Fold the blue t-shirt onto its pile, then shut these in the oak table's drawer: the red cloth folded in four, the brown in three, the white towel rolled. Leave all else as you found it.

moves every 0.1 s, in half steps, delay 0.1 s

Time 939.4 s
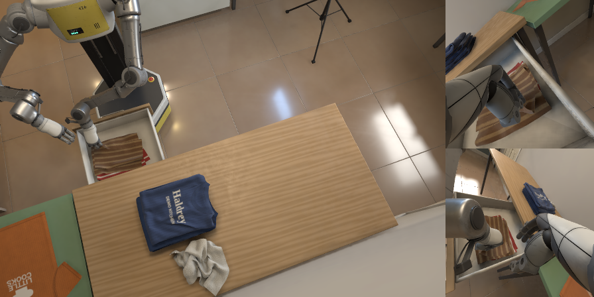C570 R308877401500600500590500457056t513515634i525586635m507587635r489587632e215850458 L326931408498600504468496595000t522452587i519451634m507453580r490457572e394852469

L508498501498500500500
hold
hold
L505510495498500500500
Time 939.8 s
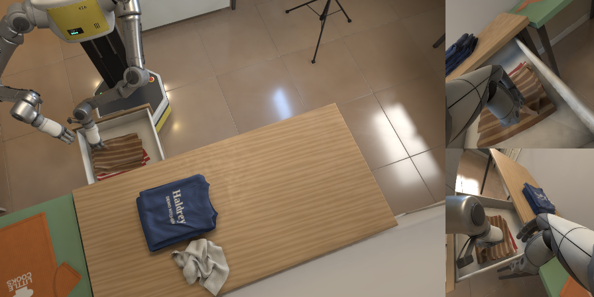C570 R308877401500600500590500457056t513515634i525586635m507587635r489587632e215850458 L327931408499600503468497595000t522452587i519451634m507453580r490457572e396852470

L508522487496500500500
L510526485496500500500
L509524489494500499500
L508520497
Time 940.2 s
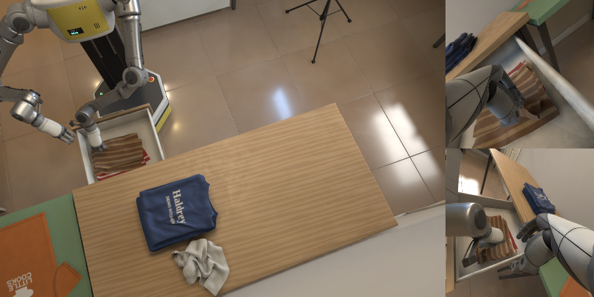C570 R308877401500600500590500457056t513515634i525586635m506587635r489587632e215850458 L329936405499600501468499595000t522452587i519451634m507453580r490457572e395854471

L509518505
L511516509
L513516512
L518510514
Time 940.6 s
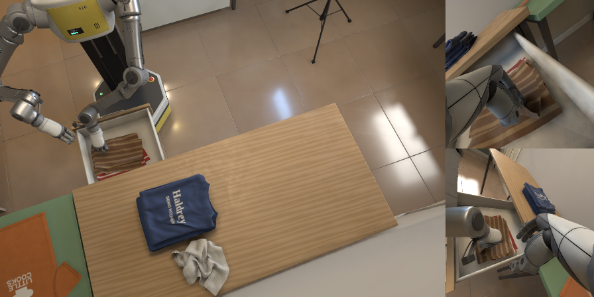C570 R308877401500600500590500457056t513515634i525586635m507587635r489587632e215850458 L331940405500600499468500595000t522452587i519451634m507453580r490457572e394856473

L526502515500500500500
L530498516
L530500518
L530500518
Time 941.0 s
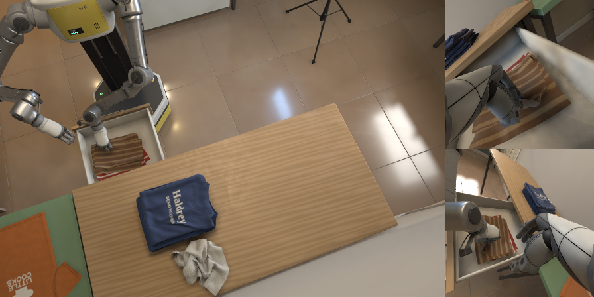C570 R308877401500600500590500457056t513515634i525586635m507587635r489587632e215850458 L336941408500600499468500595000t522452587i519451634m507453580r490457572e400858474

L530500518e528496503
L534500516e530494502
L537500514e532496504
L537500514
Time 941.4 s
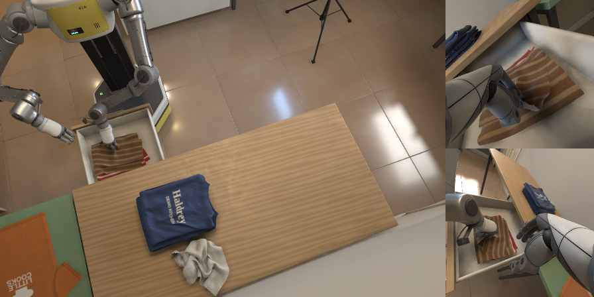C570 R308877401500600500590500457056t513515634i525586635m507587635r489587632e215849458 L343942412500600499468501595000t522452587i519451634m507453580r490457572e407857475

L537498514
L537498514
L537500514
L539500515
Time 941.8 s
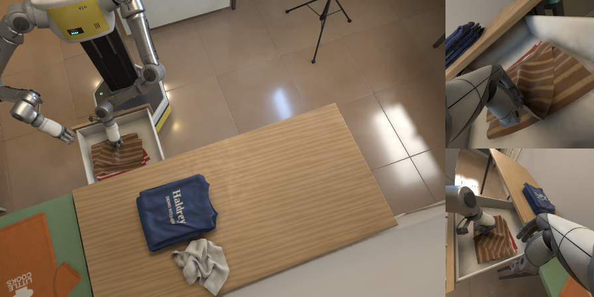C570 R308877401500600500590500457056t513515634i525586635m507587635r489587632e215850458 L352942415500600499468500595000t522452587i519451634m507453580r490457572e417857478

L539500515e531492508
L537500514e530490506
L537500514
L535500514
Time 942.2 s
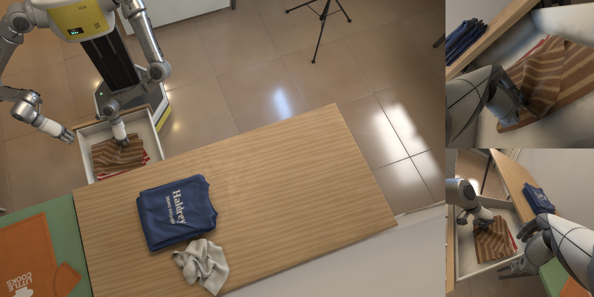C570 R308877401500600500590500457056t513515634i525586635m507587635r489587632e215849458 L359942417500600499468501595000t522452587i519451634m507453580r490457572e423856480

L535498512
L535498510
L533500510
L533500512e523490507
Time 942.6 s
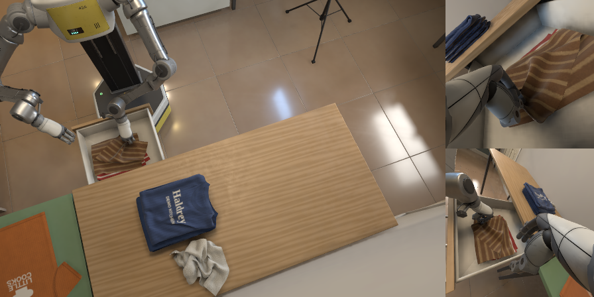C570 R308877401500600500590500457056t513515634i525586635m507587635r489587632e215849458 L367942420500600499468500595000t522452587i519451634m507453580r490457572e430855483

L533500512e524488505
L533500510
L533500512
L529498513
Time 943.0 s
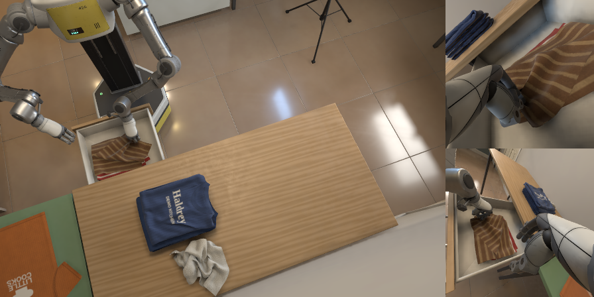C570 R308877401500600500590500457056t513515634i525586635m507587635r489587632e215849458 L374942422500600499468500595000t522452587i519451634m507453580r490457572e435854485

L527498513
L525500513
L525500513
L525498513e517492506
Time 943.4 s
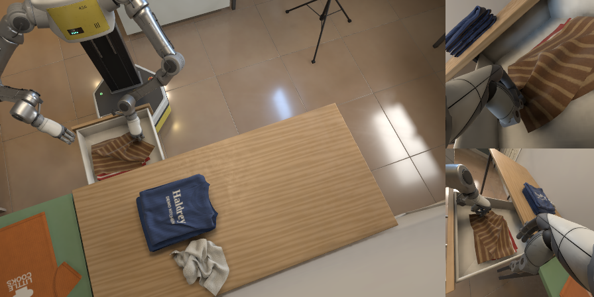C570 R308877401500600500590500457056t513515634i525586635m507587635r489587632e215849458 L380942424500600500468500595000t522452587i519451634m507453580r490457572e440853489

L523496513e516490504
L516492514
L510488517
L508486517
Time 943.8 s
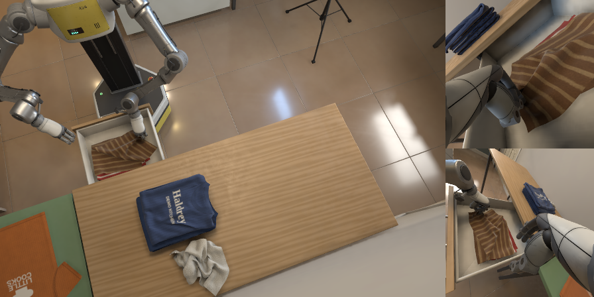C570 R308877401500600500590500457056t513515634i525586635m507587635r489587632e215849458 L383941427500600499468500595000t522452587i519451634m507453580r490457572e444851491

L506484517
L505474511
L502464504
L498460502e508476487
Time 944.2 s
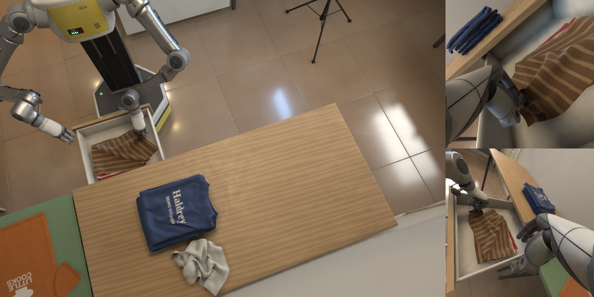C570 R308877401500600500590500457056t513515634i525586635m507587635r489587632e215849458 L385937429500600499468501595000t522452587i519451634m507453580r490457572e448850492

L498462502
L500476500
hold
L500498502
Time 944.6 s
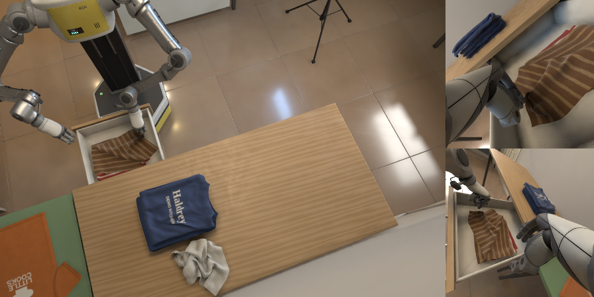C570 R308877401500600500590500457056t513515634i525586635m507587635r489587632e215849458 L384931429500600499468500595000t522452587i519451634m507453580r490457572e450845491

hold
L502494502
L511472495500508500500
L522448488500516500500
L526436485500518500500e535438494
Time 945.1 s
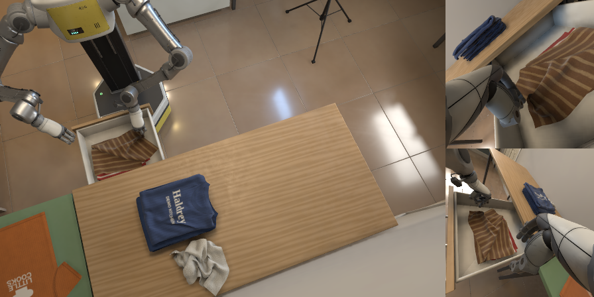C570 R308877401500600500590500457056t513515634i525586635m507587635r489587632e215849458 L386927428500600500472500596000t522452587i519451634m507453580r490457572e451843491

L526434485500518500500e535434494
L538436482500524500500e542430505
L551440480500528500500e547422514
L557442477500530502500
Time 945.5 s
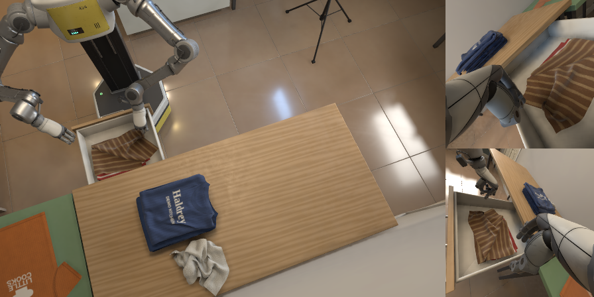C570 R308877401500600500590500457056t513515634i525586635m507587635r489587632e215850458 L393913424500600499488501599000t522452587i519451634m507453580r490457572e460829491

L559442477500530502500
L559442477500530500500
L557440477500530500500
L557440475502532500500
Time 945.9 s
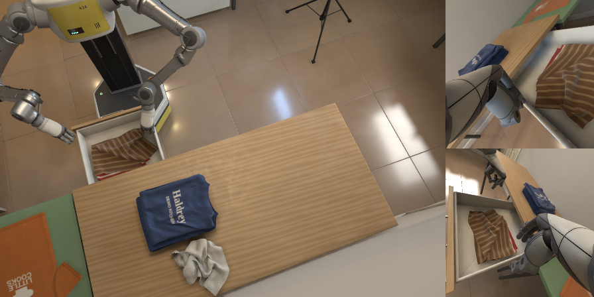C570 R308877401500600500590500457056t513515634i525586635m507587635r489587632e215849458 L406901419500600499511501599000t522452587i519451634m507453580r490457572e469812495

L553446478502530500500
L534466486500516502500
hold
L502498502500500500500
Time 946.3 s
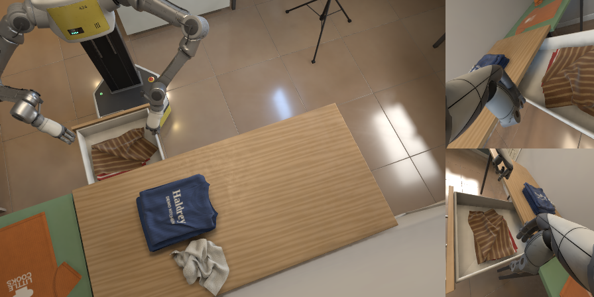C570 R308877401500600500590500457056t513515634i525586635m507587635r489587632e215849458 L415892415499600500528501596000t522452587i519451634m507453580r490457572e472798498

hold
L500498502
Lt500499505i499489503m500500504r500500501
Lt496508531i498476505m499496523r499502513
Lt490533547i500455505m498472546r498489541
Lt488552539i505448500m499446548r497459557
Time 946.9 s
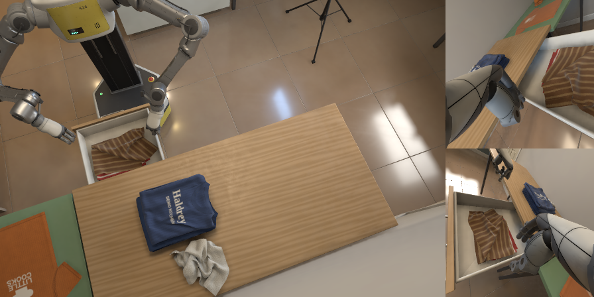C570 R308877401500600500590500457056t513515634i525586635m507587635r489587632e215849458 L415892415500600500528500596000t522452595i518443636m506453587r490458575e472797498

Lt491547518i505463498m500447531r498431544
Lt495529501i505478496m501466509r501440518
Lt498512498i503490497m501483500r502467501
Lm501489500r502490498
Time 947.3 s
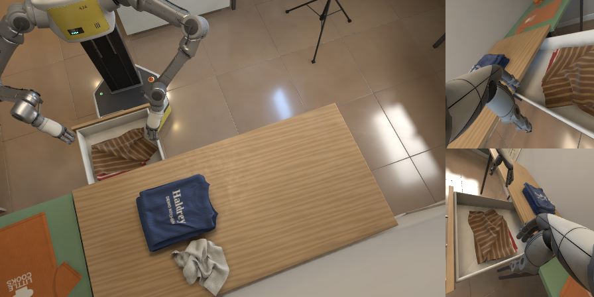C570 R308877401500600500590500457056t513515634i525586635m507587635r489587632e215849458 L415892415500600500528500596096t509507634i523393636m505396635r488392632e472797498

Lm501493500
B500501499
B499508494
B497520484
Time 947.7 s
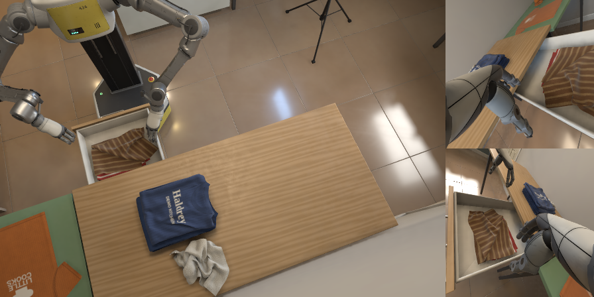C570 R308877401500600500590500456056t513515634i525586635m506587635r489587632e216849460 L414892414500600500528500596103t509510633i524392636m507388635r489387631e473797498

B495534474
B493546465
B493554459
B493557457
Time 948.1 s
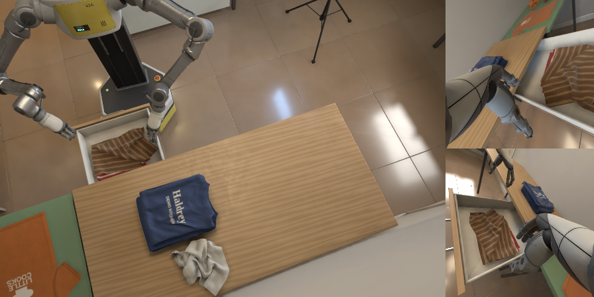C570 R309877409500600500587500450056t513515634i525586635m506587635r489587632e221849473 L416892414500600500535500594103t509510633i524392636m507388635r489387631e481797494

B493556457
B493551460
B494542467
B496529477
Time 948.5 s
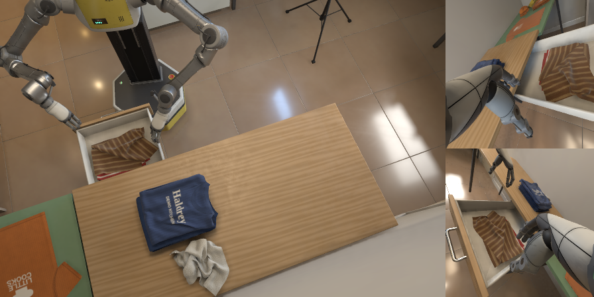C570 R314877422500600500579500439056t513515634i525586635m507587635r489587632e234849497 L421892414499600500547500588103t509510633i524392636m507388635r489387631e494797484

B498515488
hold
hold
hold
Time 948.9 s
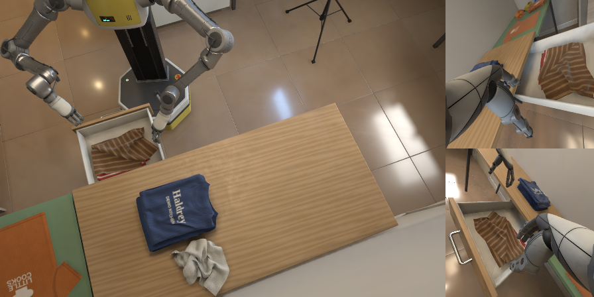C570 R316877426500600500577500436056t513515634i525586635m507587635r489587632e239849505 L422892413499600500550500586103t509510633i524392636m507388635r489387631e498797480

hold
hold
hold
hold
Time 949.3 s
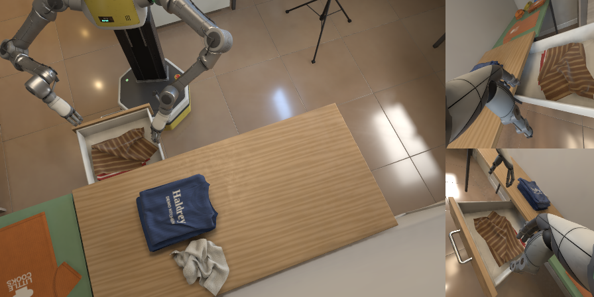C570 R316877427500600500577500436056t513515634i525586635m507587635r489587632e239849505 L422892414499600500550500586103t509510633i524392636m507388635r489387631e498797480

hold
R514508504500514500500t500502500r500499500 L506496501500502500500t501496500i501497499m500502500r500503500
R532518506500528500500t500501500i500499500m500499500 L514494500t501493500i501501499m500506500r500506500
R537520506500532500500 L516492498500502500500t501491500i500504499m500509500r500509500
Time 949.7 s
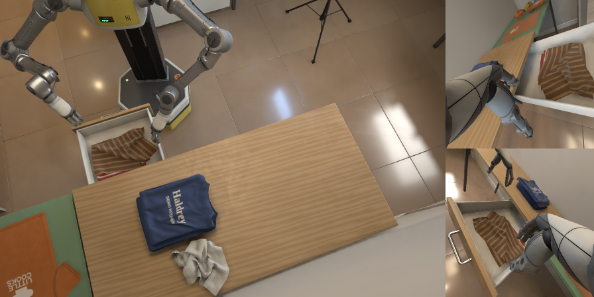C570 R316878427500600500574500433055t513515634i525586635m507587635r489587632e241851505 L422891413500600500551500586102t509509633i524392636m507388635r489388631e498797481

R537520506500532502500 L516492498500504500500i500506499m500511500r500510500
R537522506498530502500 L514492498t501494500m500505500r500506500
R537522506498530500500 L514492498500504500500i500500499m500505500r500504500
R536522506500532500500 L514492498i500502499
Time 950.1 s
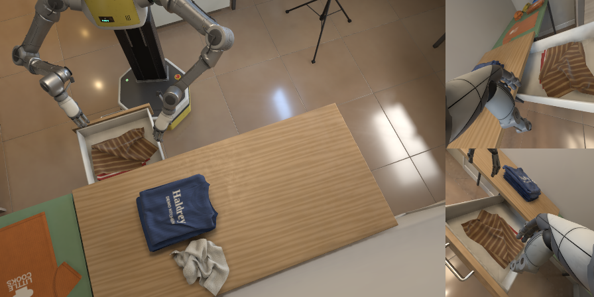C570 R324883427500600500556500417054t513516634i525585635m507586635r489586632e249861505 L426890412499600500553500585084t510499633i525399636m506399635r489399631e499795482

R536522506500532500500 L514492498500504500500t500495501i500501500m500502500
R536522506500532500500 L516492498t500499500i500502500
R536522506500532502500 L514492500500502500500
R536520504498532502500 L514494500500504500500t500502500
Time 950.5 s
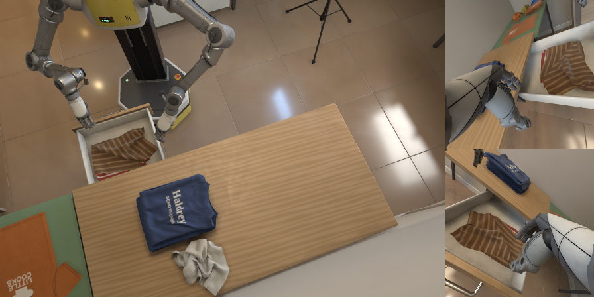C570 R332888428501600501534500406054t513516634i525585635m507586635r489586632e261871505 L429889411499600500555500584078t511495634i525401635m506401635r489400631e500792482

R536522504498532502500 L514494498
R536522506500530500500 L514492498498502498500
R536522506500530500500 L514492498498504498500
R536522506500532502500 L514492500500504500500
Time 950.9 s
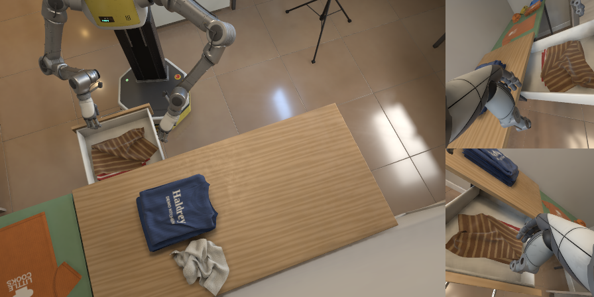C570 R340893429501600500510500400054t513516634i525585635m507586635r489586632e275879505 L433888411500600500557500582079t511497634i525401635m506401635r489400631e501789483

R536522506500532502500 L514492498t500499500i500502500m500502500r500502500
R535528508500530500500 L512494497500502500500t501495500i500505500m500505500r500506500
R533532508500530500500 L508494499500504500500t501492500i500508500m500509500r500509500
R533536510500530500500 L506494499500504500500t502490500i500510500m500510500r500506500
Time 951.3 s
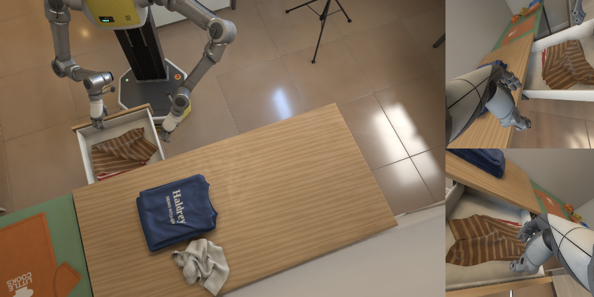C570 R348898430501600500485500401054t513516634i525585635m506586635r489586632e289884505 L436887410500600500559500581076t511496634i525403635m506403635r489402631e501787484

R535536510500530500500 L508496499t500495500i500503500m500501500r500505500
R535536510500530502500e558510503 L508496499500502500500t500501500m500501500r500501500
R535534510500532502500e556506503 L508494497500504500500t500499500i500502500m500502500r500504500
R535534510500532500500 L508494497t500498500i500502500m500501500
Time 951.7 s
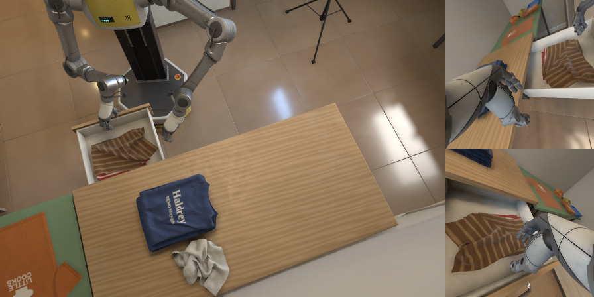C570 R356906432500600500463500407054t513516634i525585635m506586635r489586632e302888508 L438886409499600500561501580062t512488634i525410635m506409635r489410631e501785484

R533534510498530500500 L508496499500502498500t501488500i500507500m500503500
R533534510498530500500 L508496499500502498500t500498500i500502500
R535534510500530500500 L506494499500504500500t500496500i500503500m500503500
R535536508500530500500 L508494497t499504500i500499500m500501500
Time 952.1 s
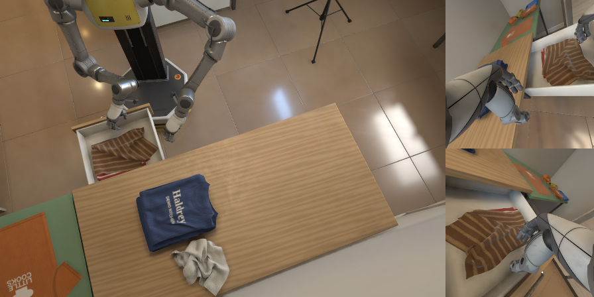C570 R364914434500600500441500419054t513516634i525585635m506586635r489586632e315889510 L441885408500600500562500578051t513481634i525415635m506412635r489413631e500782483

R533536508500530500500e550492490 L510496497500502500500i500499500
R533534510500532500500e539488478 L508496499500502500500
R533534508500532500500e539486478 L506496499500504500500t500501500
R533534508500530498500e543484479 L506494497
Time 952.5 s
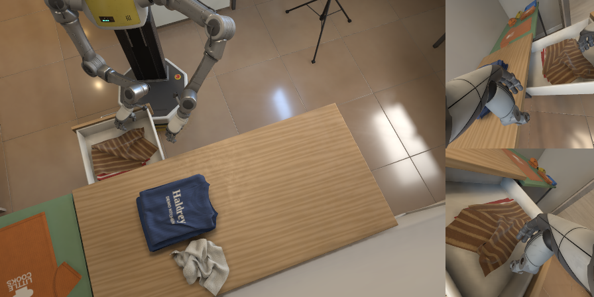C570 R372923435499600500424500435054t513516634i525585635m506586635r489586632e326887509 L443885407500600500564500577055t513485634i525414635m506414635r489413631e499780483

R531530508500528498500e541482481 L508494497500502498500
R517518506500518500500e526488487
hold
R498498502
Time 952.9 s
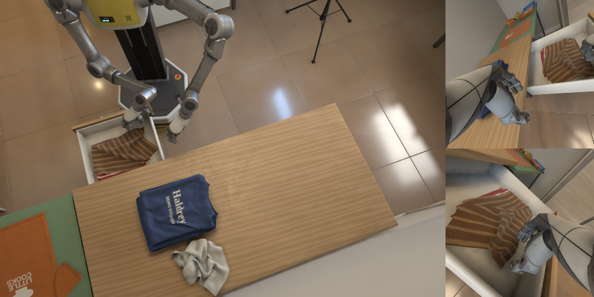C570 R378929437499600500412500452054t513516634i525585635m506586635r489586632e334884506 L445884406500600500565500576055t513485634i525414635m506413635r489413631e497777482

hold
hold
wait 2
R496498502 L496498503
hold
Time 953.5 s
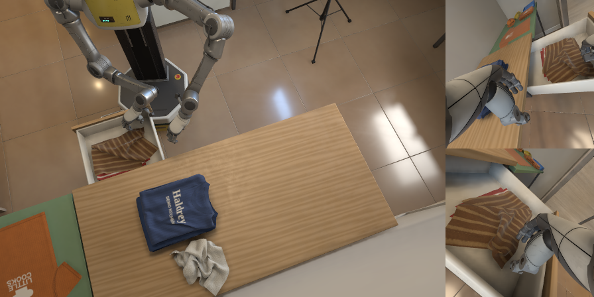C570 R378929437500600500412500452054t513516634i525585635m506586635r489586632e334884506 L445884406500600500565500576055t513485634i525414635m506413635r489413631e497777482

hold
hold
R496516500502504500500e502492486
R496530498506510501500e503486474
R494534497508512503500e506484470
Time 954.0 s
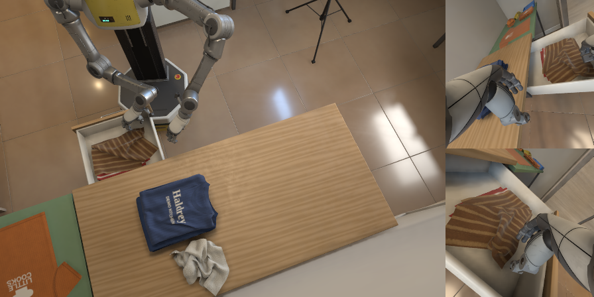C570 R378931437499600501412500453054t513516634i525585635m506586635r489586632e334884505 L444884407500600500565500576055t513485634i525414635m506413635r489413631e498777482

R494532497506512503500e508484471
R494534497506512503500e510484471
R496532498506512503500e511482471
R498522498504506500500e507486477
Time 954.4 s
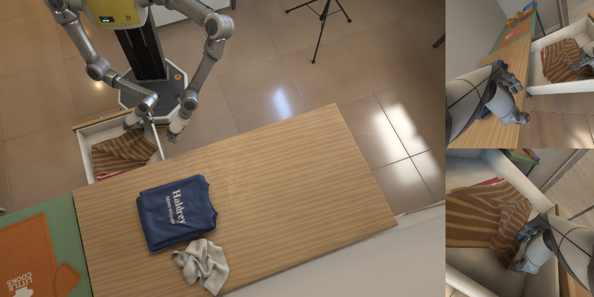C570 R377939436497600506408500461054t513516634i525585635m506586635r489586632e335881499 L444884406500600500565500576055t513485634i525414635m506413635r489413631e498777482

R498512500e500492486
R498508502500500498500e497494488
R498508504e497494488
R498508502e499494488
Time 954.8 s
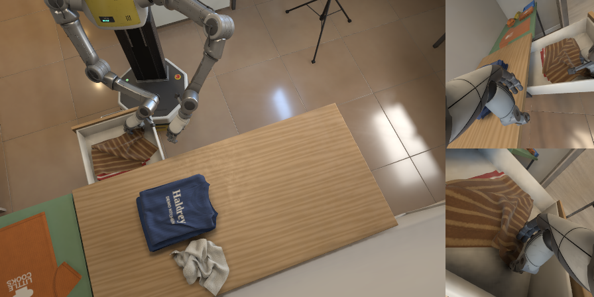C570 R377943436497600508407500464054t513516634i525585635m506586635r489586632e335879496 L444884407500600500565500576055t513485634i525414635m506413635r489413631e498777482

R498510500e501494488
R498510500e501492488
R498508502e499494490
R498510504i501501500e501496492
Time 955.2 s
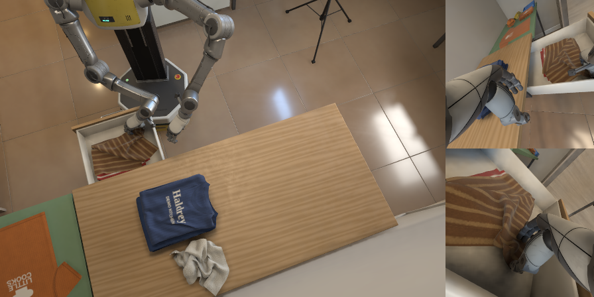C570 R377945435497600508407500464054t513516634i524585635m506586635r489586632e334878494 L444884407500600500565500576055t513485634i525414635m506413635r489413631e498777482

Re502498496
R498508502
Ri501501501
R498508502502500498500
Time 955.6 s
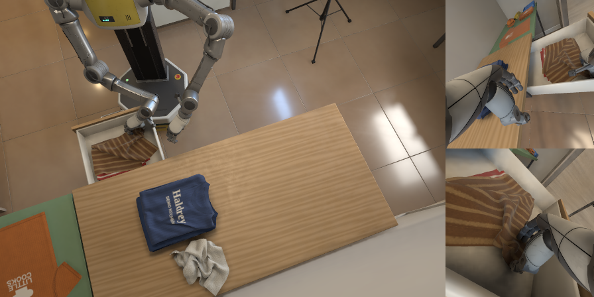C570 R377945435496600507407499464054t513515634i524585635m506586635r489586632e334878493 L444884407500600500565500576055t513485634i525414635m506413635r489413631e497777482

R498508504502500500500
R498508504500500502500i501502501e503496492
R498506504500500504500t500501499i501502501e501494488
R496506503500498504500t500502500i501499501m500498500r500498500e501492488
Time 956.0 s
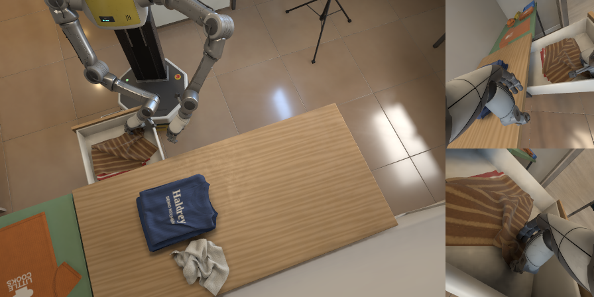C570 R377945436494600506407496464054t513516634i525585635m506586635r489586632e334877492 L444884407500600500565500576055t513485634i525414635m506413635r489413631e497777482

R494508503t501505500i500495500m500495500r500495500e499492490
R492508503i500494499r500495500e497494490
R490508503t501505500i500493499m500495500r500495500e497496490
R490508501t501505500m500495500r500494500e497494490
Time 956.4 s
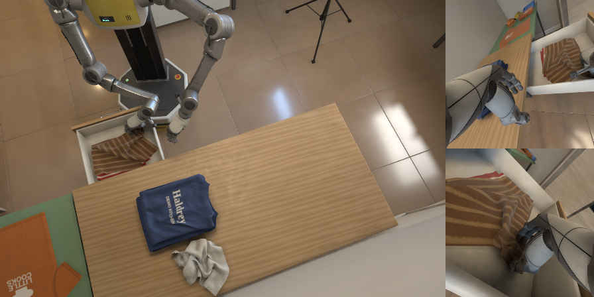C570 R377945436493600506407496463049t513516634i525581635m506581635r489581632e333876490 L444884407500600500565500576055t513485634i525414635m506413635r489413631e497777482

R490506501i500496500m500495500r500494500e497494490
R490506503i500496500m500495500r500494500e497494490
R490506503t501506500i500496500m500495500r500494500e497494490
R490506501i500496500m500495500r500494500e499494490
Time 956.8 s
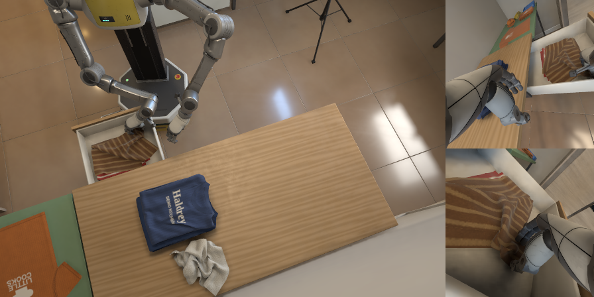C570 R375945435493600506407496463043t513517634i525576635m506575635r489574632e331875487 L444884407500600500565500576055t513485634i525414635m506413635r489413631e497777482

R490506501t501506500i500496500m500495500r500494500e501496494
R490506503i500496500m500495500r500494500e502498498
R490506503t501507500i500496500m500495500r500494500e504500498
Rt501507500i500496500m500495500r500494500
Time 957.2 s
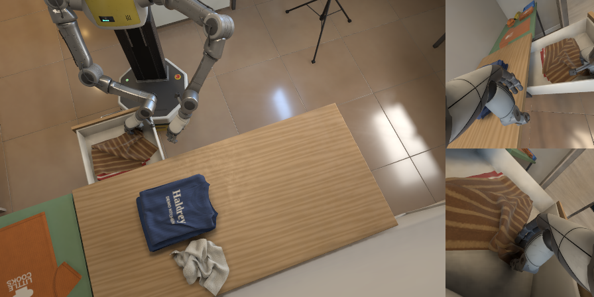C570 R374945435493600506407496463035t513519634i525572635m506569635r489567632e329874486 L444884407500600500565500576055t513485634i525414635m506413635r489413631e497777482

R492506501i500496500m500495500r500494500
R490506501t501507500i500496500m500495500r500494500
R490506503t501508500i500496500m500495500r500494500
R490506503t501508500i500496500m500495500r500494499
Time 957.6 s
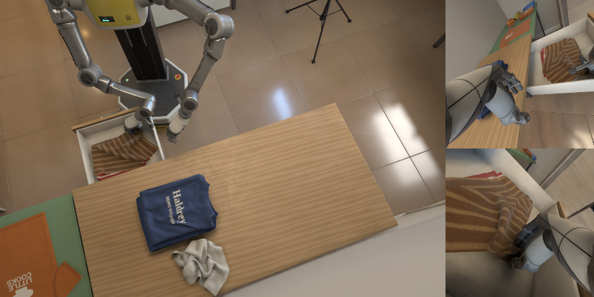C570 R373945435493600506407496463026t514523634i525567635m506563635r489559632e328875486 L444884407500600500565500576055t513485634i525414635m506413635r489413631e497777482

R490506501t501508500i500495500m500495500r500494499
R490506501t501508500i500495500m500495500r500495500
R490506501t501509500i500495500m500495500
R490506501t501509500i500495500m500495500
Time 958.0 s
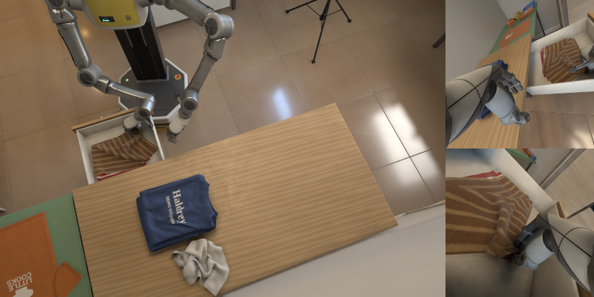C570 R372945435493600506407496463015t515528635i525562635m506557636r489552632e327875486 L444884407500600500565500576055t513485634i525414635m506413635r489413631e497777482

Rt502509500i500495500m500495500
Rt502510499i499495500
Rt502511499i499494499
Rt501505499i500494499m500498499
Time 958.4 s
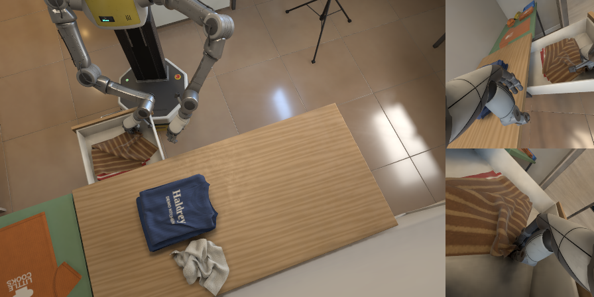C570 R371945435493600506407496463004t516535635i525557636m507553636r489551632e326875486 L444884407500600500565500576055t513485634i525414635m506413635r489413631e497777482

Rt501510497i499496498m500497498
Rt502519494i498492497m499494497
Rt503526491i497489495m499492496
Rt503527491i497487495
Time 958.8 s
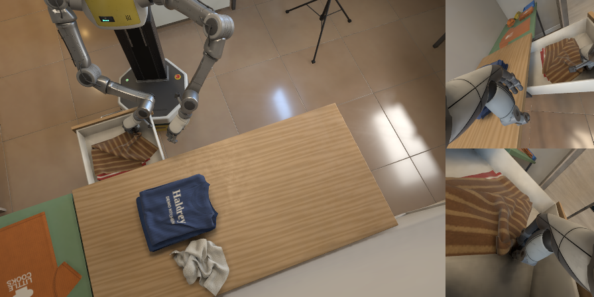C570 R371945435493600506407496463000t516537635i525555636m506552636r489551632e326875486 L444884407500600500565500576055t513485634i525414635m506413635r489413631e497777482

Rt503526491
R496504503t503526491
R496496503498500500500t503525491
R494486503496498498500t503526491
R496478502497496496500t503525491
